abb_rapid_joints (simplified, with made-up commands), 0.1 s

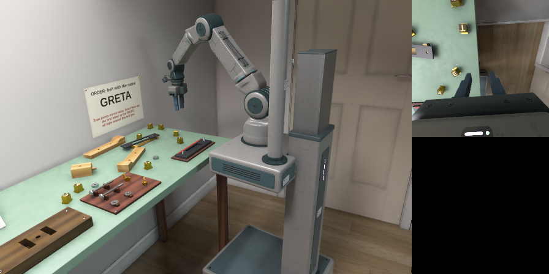R joints -2 35 -16 93 11 54 -26, 598 -87 130, -1 -1 -100, 16 -99 0, 38. Torso joints 492. Base. Camera -496 1050 545, 59 -73 -35, -79 -62 -4
MoveAbsJ [-2.5,35.2,-16.2,93.0,11.0,53.7,-26.5], v10, fine, tool0;
g_MoveTo 37.7;
Set_torso [491.5];
Set_base [0.0,0.0,0.0];

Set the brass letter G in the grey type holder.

MoveAbsJ [-3.6,42.6,-15.0,82.3,11.6,57.0,-24.6], v500, fine, tool0;
Set_base [0.2,0.0,0.0];
